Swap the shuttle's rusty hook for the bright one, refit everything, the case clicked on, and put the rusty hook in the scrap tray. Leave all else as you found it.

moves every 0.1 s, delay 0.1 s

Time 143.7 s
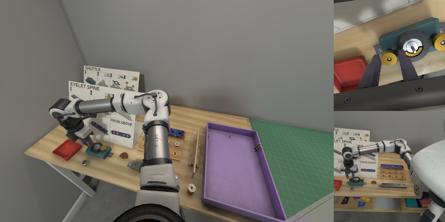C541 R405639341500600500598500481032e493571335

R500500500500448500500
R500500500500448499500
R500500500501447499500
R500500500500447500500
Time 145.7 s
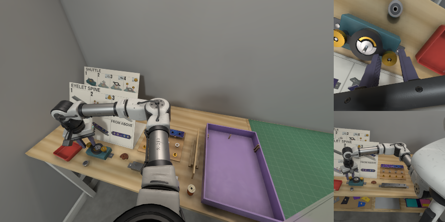C541 R405641341500600500410500456032e494579336

hold
R500499500500500500468
hold
R500500500
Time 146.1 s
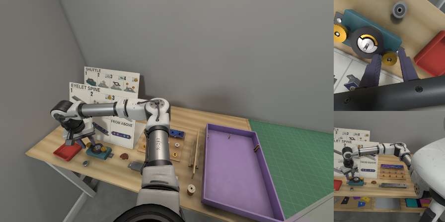C541 R405640341500600500411500454030e494579336

hold
hold
hold
R500500500500504500500
R500500500500522500500
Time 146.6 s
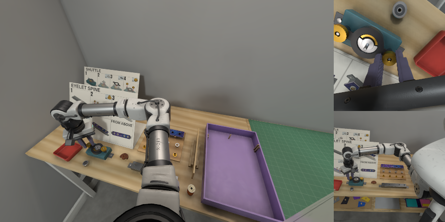C541 R405640341500600500411500455023e494579336

R500501500500541500500
R500501500500550501500
R500500500500552501500
R500500500500552501500
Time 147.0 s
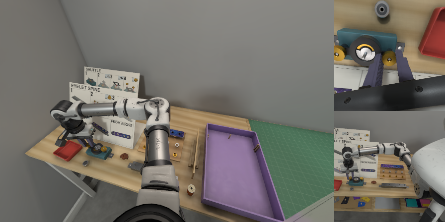C541 R405640341500600500401500513023e494578336

R500500500500552501500
R500500500500553501500
R500500500500553501500
R500500500501552501500
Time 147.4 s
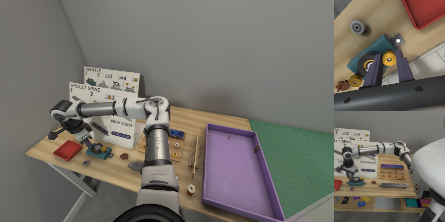C541 R404640341500600500439500579023e494577336

R500500500501552501500e501502500
R500500500500552501500
R500500500500552501500
R500500500500552501500
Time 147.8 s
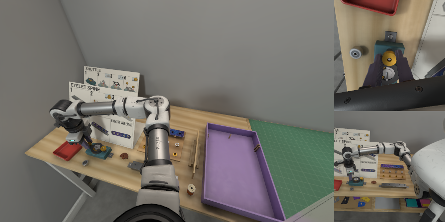C541 R404640341500600500511500599023e494576336

R500500500500553501500
R500500500500553500500
R500500500500552500500
R500500499500552501500
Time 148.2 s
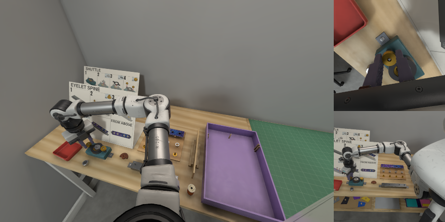C541 R404640341500600500578500562023e493574336

R500500499500552501500
R500500499500552501500
R500500499500551501500
R500500499500542501500
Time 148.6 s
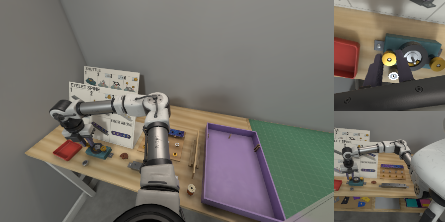C541 R405640341500600500600500490023e493572336

R500500499500530501500
R500500499500517501500
hold
hold
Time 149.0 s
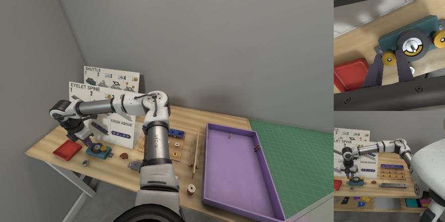C541 R405640341500600501589500454023e493571335

hold
R500500499499508501500
R500500499499515501500
R500500499500511500500
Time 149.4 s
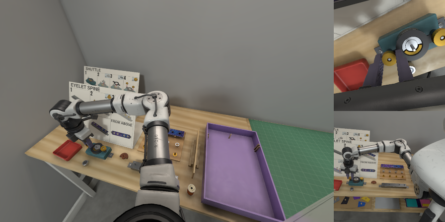C541 R405640341500600500585500447023e493571335

R500500500500504500500
hold
hold
R500500499500500500511
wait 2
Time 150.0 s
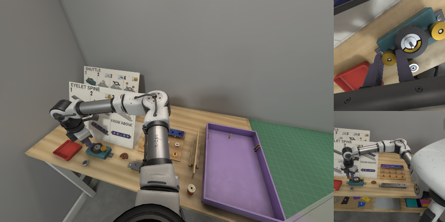C541 R405640341500600500581500442023e493571335

hold
R500500500
hold
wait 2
R500492500500484500500
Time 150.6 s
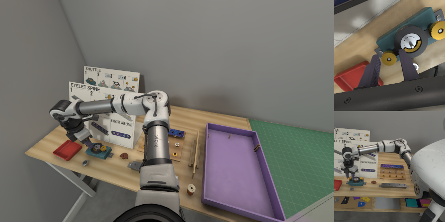C541 R405640341500600500581500442034e493571335

R500484499500465500500
R500482491500452500500
R500486482500445499500
R500496471500442499500
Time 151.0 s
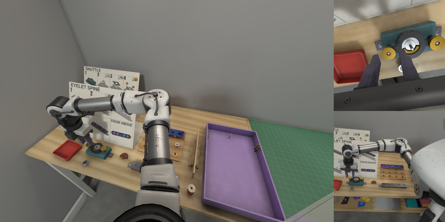C541 R405634338500600500600500492034e494569335

R500506464500441499500e500510501
R501519467500441499500
R501526475500443499500
R500525486500449500500
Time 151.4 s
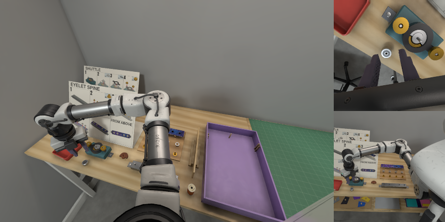C541 R405637325500600500570500572034e493573336

R500520494500458500500
R500511498499476500500
R500504499500492500500
R500500500500499500500
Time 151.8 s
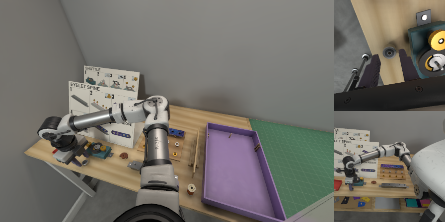C541 R405644322500600500527500596034e493577336

hold
hold
R500504501
R500509501
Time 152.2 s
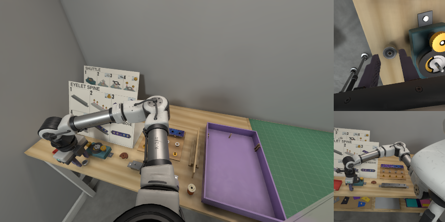C541 R405644322500600500527500596034e493577336

R500512501
R500512501
R500508500
R500503500
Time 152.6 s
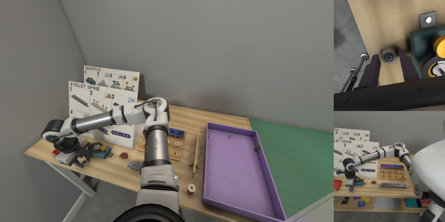C541 R405649323500600500527500596034e493579336

hold
R500500500500500500466
hold
hold
hold
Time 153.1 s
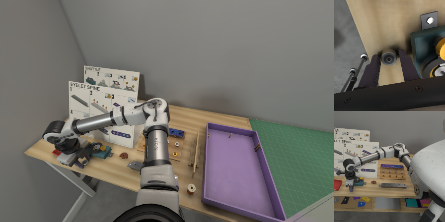C541 R405649322500600500527500596026e493579336

hold
hold
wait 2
R500490500
R501479501
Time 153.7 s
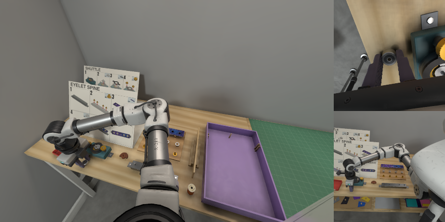C541 R405648322500600500527500596025e493578336

R503466505
R507458511
R516462524
R523475535
